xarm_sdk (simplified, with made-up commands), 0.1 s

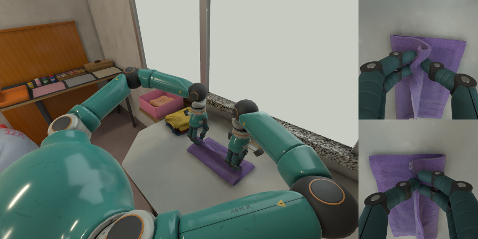R 535 -155 64, -1 1 -100, -100 1 1, 0, tips 0 -6 144, 12 7 145, -12 6 145. L 540 45 61, 0 -1 -100, 100 0 0, 6, tips 0 11 143, 12 -10 145, -12 -13 146. Base. Camera 105 -401 598, 50 66 -56, 77 -64 -8
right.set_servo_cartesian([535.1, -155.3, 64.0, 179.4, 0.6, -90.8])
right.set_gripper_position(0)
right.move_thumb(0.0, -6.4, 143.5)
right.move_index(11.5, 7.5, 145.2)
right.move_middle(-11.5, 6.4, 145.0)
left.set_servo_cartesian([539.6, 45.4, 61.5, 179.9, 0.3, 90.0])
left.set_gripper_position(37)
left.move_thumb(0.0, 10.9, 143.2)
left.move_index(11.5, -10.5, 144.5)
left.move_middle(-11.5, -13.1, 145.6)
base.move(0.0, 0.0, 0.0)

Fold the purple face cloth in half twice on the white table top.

right.set_servo_cartesian([543.1, -155.6, 61.0, 179.4, 0.6, -90.8])
right.move_thumb(0.0, -2.1, 141.1)
right.move_index(11.5, 2.6, 143.2)
right.move_middle(-11.5, 2.8, 143.4)
left.set_servo_cartesian([546.8, 45.1, 59.1, 179.9, 0.3, 90.0])
left.set_gripper_position(0)
left.move_thumb(0.0, 6.6, 141.7)
left.move_index(11.5, -8.5, 143.7)
left.move_middle(-11.5, -7.2, 143.5)
base.move(0.0, 0.1, 0.0)
